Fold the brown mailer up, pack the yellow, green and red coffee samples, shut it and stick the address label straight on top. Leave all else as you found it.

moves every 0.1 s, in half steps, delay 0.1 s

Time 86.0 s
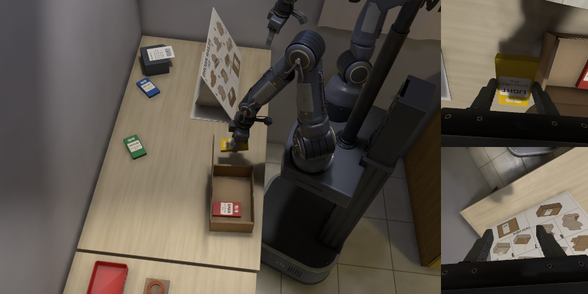C553 R578790605488599506452500412070e658705590 L544836501484599501499501400057e581706489

L487504390
L484506393
L485518406500500503500
L487540428500500508500
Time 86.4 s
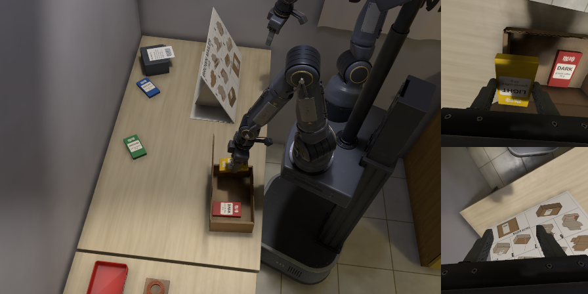C553 R578790605488599506452500412070e658705590 L541837479484599501499501400057e576706473

L489556448498500513500
L492574470498500515500
L495592486499500517513
L497586497501500513500
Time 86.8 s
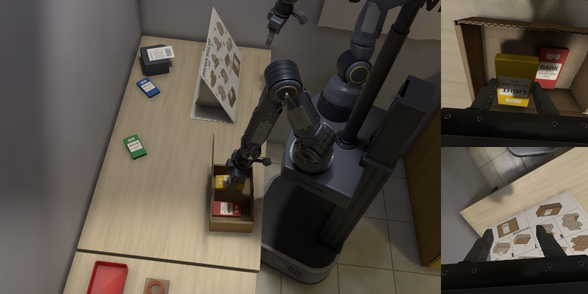C553 R578790605488599506452500412070e658705590 L539851470475597500498500400057e554718471

L500568500
L500536500
hold
L501504499
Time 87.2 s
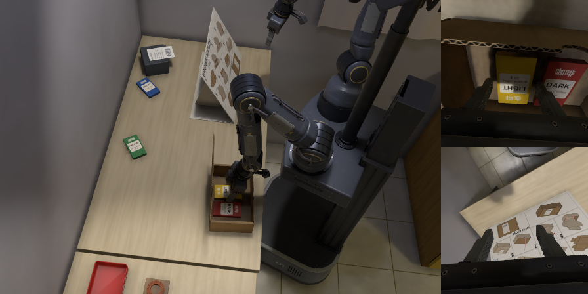C553 R578790604488599506452500412070e658705590 L538861470471596500498500400070e544728473

L501502499
hold
hold
hold
L503462500500500497500
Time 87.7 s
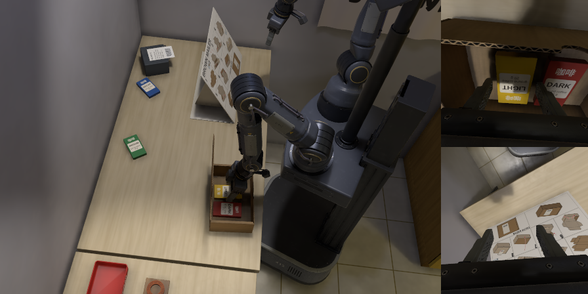C553 R578790604488599506452500412070e658705589 L539861470471596500498500400070e544728473

L506424500500500494500
L508410503500500492500
L510416508501500489500
L509432525499498487500
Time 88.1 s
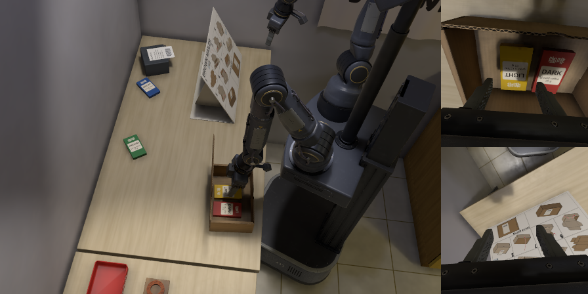C553 R578790604488599507452500412070e658705590 L540848470476597500498500400070e566711470

L510444550501498486500
L512460570501500489500e553478547
L513478583500500494500e534488556
L514492590e521496568
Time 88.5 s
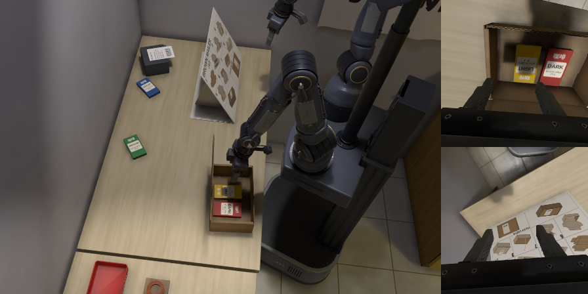C553 R578790605488599507452500412070e658705590 L541837481484599501499501400070e578706479

L514496593e519500572
L510496598500500500474e519504572
L501496606
L488498613
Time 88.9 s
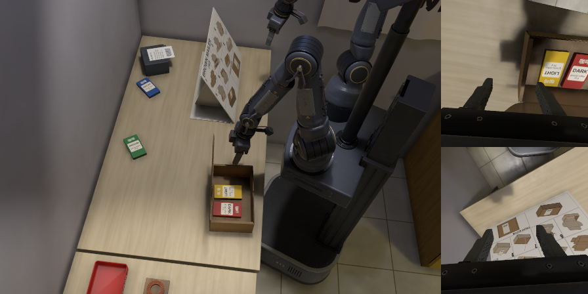C553 R578790604488599507452500412070e658705589 L543836501484599500500500400070e582707495

L474500609
L457502598
L433502584
L412504561
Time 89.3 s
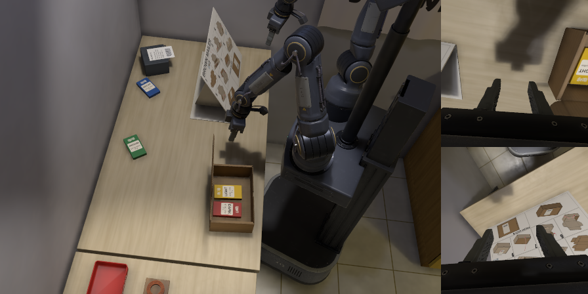C553 R578790605488599506452500412070e658705590 L537837523485599500499499400044e581712508

L395504536
L389504517500498503500
L386504508500494508500
L388506504499488514500
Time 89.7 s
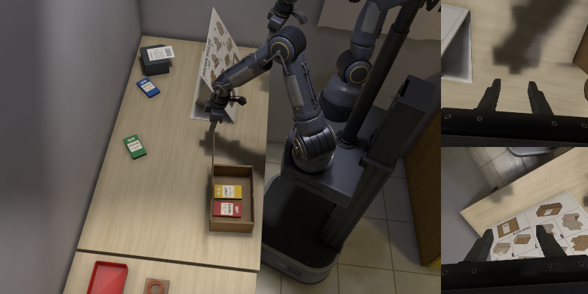C553 R578790605488599506452500412070e658705589 L515838530484599499501499400044e569719513

L384508500496482520500
L387512494495478524500
L387516488495476524500
L388520483495476524500
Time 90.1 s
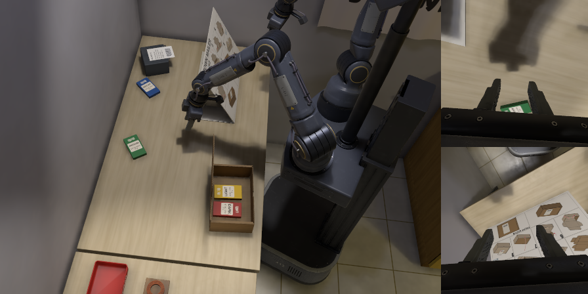C553 R578790605488599506452500412070e658705590 L491840530471596493514497401044e561730522

L389522476495476524500
L390526470494476527500
L393528467494476527500
L394528469494476524500
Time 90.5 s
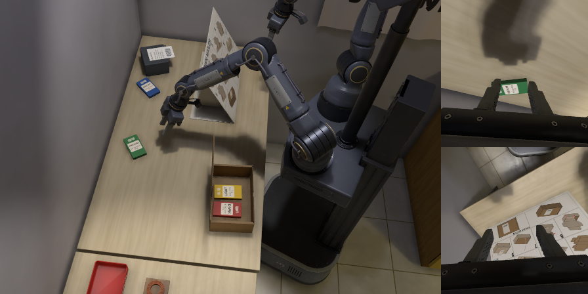C553 R578790605488599506452500412070e658705590 L468846525458589483531497405044e553747529

L394526469495478524500
L401524471495480524500
L422520476496482520500
L450512483498488513500
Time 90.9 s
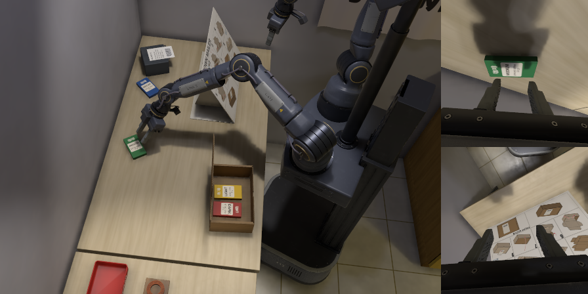C553 R578790605488599506452500412070e658705590 L447851520448581472546499411044e545766531

L476504492
L494498497
hold
hold
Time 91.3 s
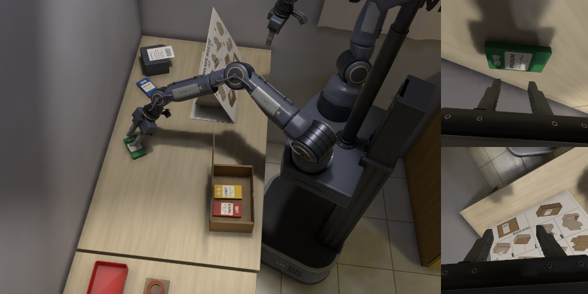C553 R578790605488599506452500412070e659705590 L442853518447579470549500413044e543769531

L478506485
L456514469499500501500
L452532465
L467540476
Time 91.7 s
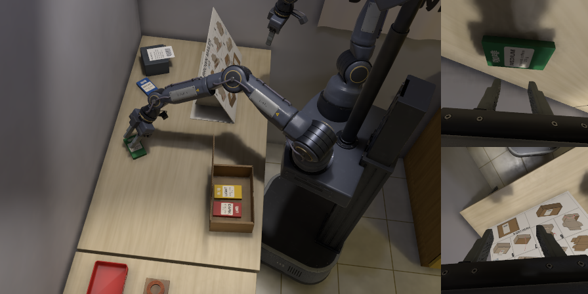C553 R578790605488599506452500412070e658705590 L437855515446579469549500413044e538776525

L499542496
L526534514
L550520528
L558506531
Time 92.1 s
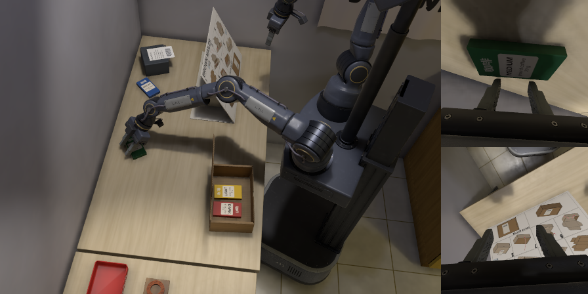C553 R578790605488599506452500412070e659705589 L437863515446578469549500413044e539779528

L554502527
L539496519500502500534
L517472507499510496500
L499448499498522491500
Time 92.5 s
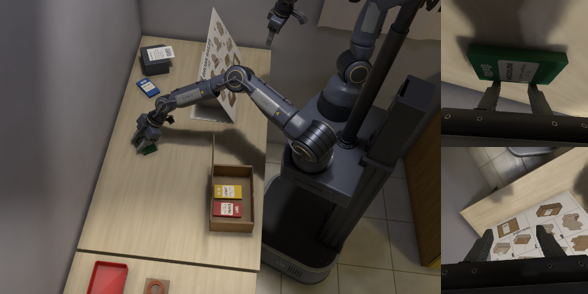C553 R578790605488599506452500412070e658705590 L447863520446578470548500412044e545773534

L493448493497538484500
L499466496495550480500
L506476497494556478500
L510476502494558478500
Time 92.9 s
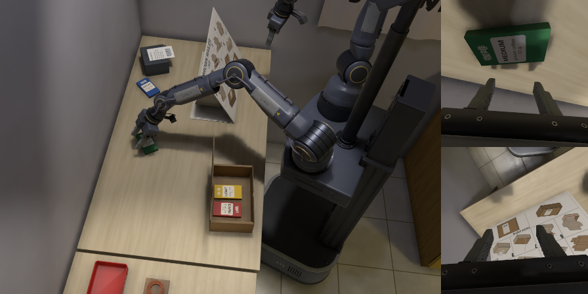C553 R578790605488599506452500412070e658705590 L446854520448584483521493402076e540758522

L515482505494556478500
L519486507496558477500e475468428
L522490507496558477500e477480432
L522492507494558478500
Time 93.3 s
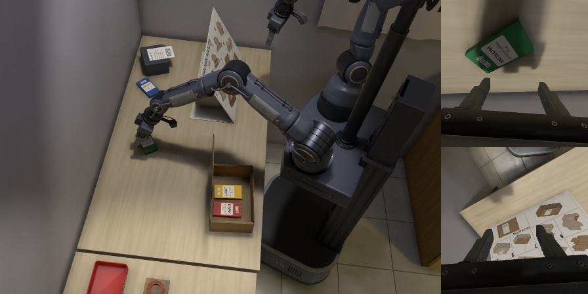C553 R578790605488599506452500412070e658705590 L449851521458591499479489403078e535751507

L522494507494558478500
L524494508494558478500
L524496508494556478500
L524496508494558478500
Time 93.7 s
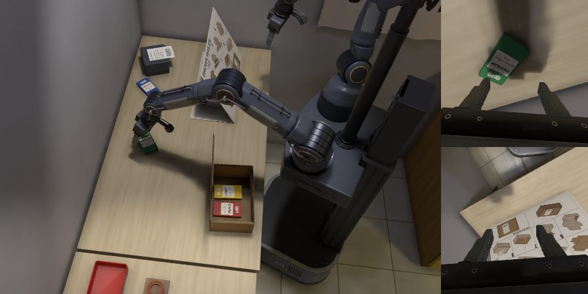C553 R578790604488599506452500412070e658705590 L453850523474596509440491420078e531751497

L524496508494558478500
L522494507494554478500
L515496505496534487500
hold
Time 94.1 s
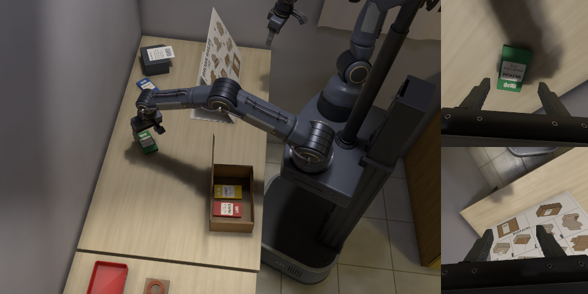C553 R578790604488599506452500412070e658705590 L457849524493599511414499449078e528757493

L503498500500502500500
hold
hold
hold
hold
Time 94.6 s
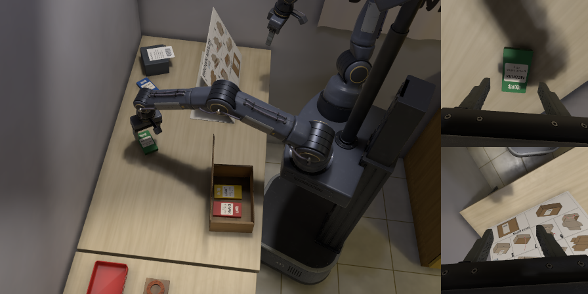C553 R578790604488599506452500412070e658705590 L458849524494599511413500451078e528757493

L503500500
hold
hold
L501498501
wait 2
